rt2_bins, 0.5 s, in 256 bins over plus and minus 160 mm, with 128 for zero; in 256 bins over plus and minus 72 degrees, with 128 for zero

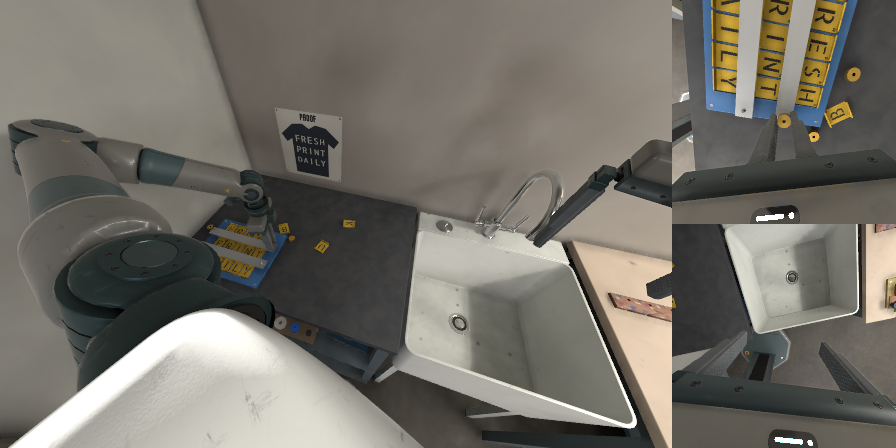R 504 -138 416, 0 0 -100, 0 -100 0, 128. L 346 541 56, 0 0 -100, 78 63 0, 22. Base. Head 39 48. Camera 116 52 705, 52 42 -75, 63 -78 0

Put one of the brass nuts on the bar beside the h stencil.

0 128 128 128 128 128 128 0 127 128 122 128 128 128 230 128 128 128 128 128
